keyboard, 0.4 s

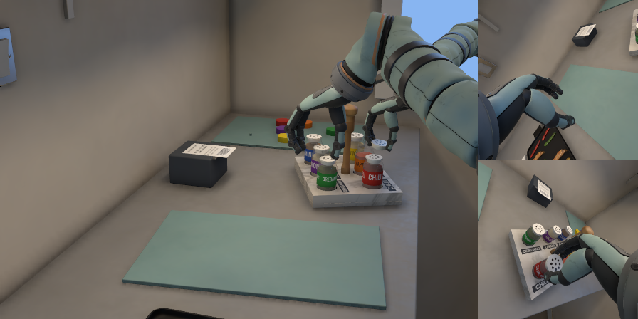R 299 384 1139, -1 100 1, -59 -1 81, 31, tips 12 17 105, 20 60 105, 5 61 105. L 121 291 836, -1 100 1, 85 1 -53, 47, tips 13 -10 104, 20 -69 105, 6 -69 106. Base. Camera 530, 0 35 94, 100 1 0

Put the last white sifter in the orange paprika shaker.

R> d7 f15 w82 e12 x1 L> w1
